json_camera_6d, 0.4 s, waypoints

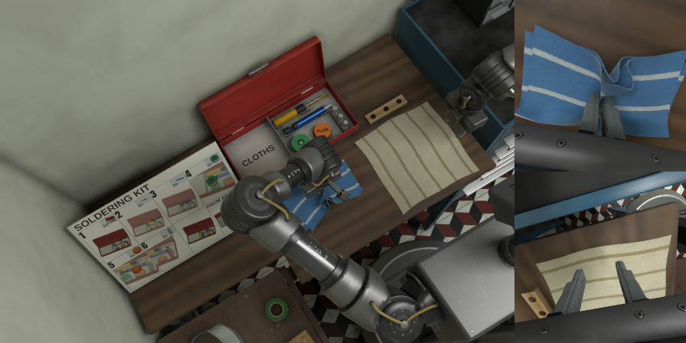R 545 -125 1421, 7 36 93, 48 81 -35, 44. L 179 51 1466, 13 32 94, -84 53 -7, 7. Base. Camera 1428, -13 -33 -94
{"right": {"position": [0.545, -0.125, 1.421], "rotation": [0.877, -0.465, 0.118, 0.475, 0.809, -0.345], "gripper": 0.044}, "left": {"position": [0.179, 0.051, 1.466], "rotation": [0.523, 0.782, -0.341, -0.843, 0.534, -0.068], "gripper": 0.007}, "base": [0.000, 0.000, 0.000]}

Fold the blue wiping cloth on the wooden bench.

{"right": {"position": [0.544, -0.125, 1.422], "rotation": [0.877, -0.465, 0.117, 0.475, 0.809, -0.346], "gripper": 0.044}, "left": {"position": [0.171, 0.034, 1.416], "rotation": [0.519, 0.782, -0.345, -0.845, 0.530, -0.068], "gripper": 0.001}, "base": [0.000, 0.000, 0.000]}
